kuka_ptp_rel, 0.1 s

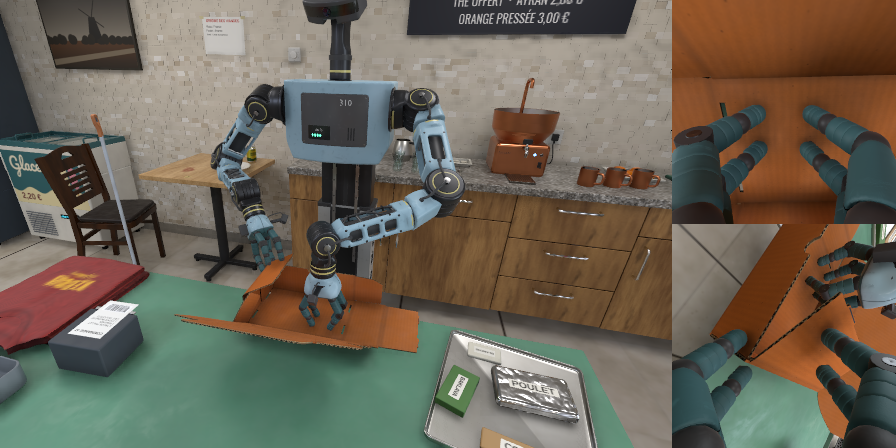R joints -20 44 -24 132 32 -47 -4, 357 -107 881, 46 52 -72, 51 50 70, 61, tips 18 -39 131, 19 39 131, -19 38 131, -19 -38 131. L joints 51 22 -82 82 55 -78 150, 442 67 798, 0 0 -100, -1 -100 0, 30, tips 18 23 131, 19 -23 131, -19 -23 131, -19 23 131. Torso joints 773. Base. Camera 1094 264 1364, -88 -23 -41, -26 97 2

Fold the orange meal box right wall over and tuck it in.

R: GRIP(60.3)
L: PTP_REL {A1 0.16, A2 0.19, A3 0.13, A4 0.60, A5 0.09, A6 -0.42, A7 0.23}
L: GRIP(30.3)
